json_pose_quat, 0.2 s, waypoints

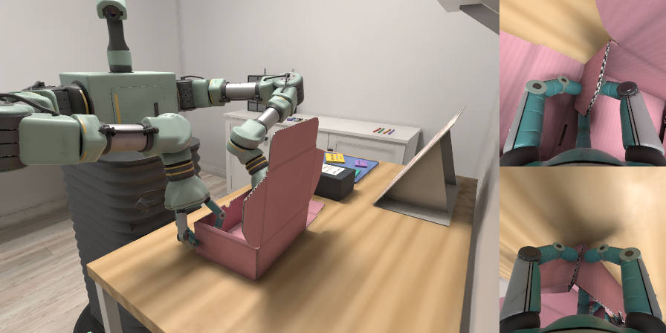R 455 -114 25, 27 1 -96, -44 89 -11, 19, tips 0 -17 131, 10 6 131, -20 14 131. L 548 113 14, 63 3 -78, 67 -53 52, 0, tips 0 9 133, 11 -4 132, -5 1 133. Base. Camera 879 -479 396, -58 74 -33, 79 62 1
{"right": {"position": [0.455, -0.114, 0.025], "rotation": [0.135, -0.231, 0.963, -0.025], "gripper": 0.019, "thumb": [0.000, -0.017, 0.131], "index": [0.010, 0.006, 0.131], "middle": [-0.020, 0.014, 0.131]}, "left": {"position": [0.548, 0.113, 0.014], "rotation": [0.151, 0.821, 0.463, 0.297], "gripper": 0.000, "thumb": [0.000, 0.009, 0.133], "index": [0.011, -0.004, 0.132], "middle": [-0.005, 0.001, 0.133]}, "base": [0.000, 0.000, 0.000]}

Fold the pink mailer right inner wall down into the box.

{"right": {"position": [0.458, -0.114, 0.025], "rotation": [0.135, -0.229, 0.964, -0.026], "gripper": 0.003, "thumb": [0.000, -0.006, 0.124], "index": [-0.006, -0.003, 0.118], "middle": [-0.007, 0.005, 0.122]}, "left": {"position": [0.547, 0.115, 0.004], "rotation": [0.145, 0.824, 0.458, 0.299], "gripper": 0.003, "thumb": [0.000, -0.006, 0.122], "index": [-0.006, 0.003, 0.118], "middle": [0.013, 0.007, 0.116]}}
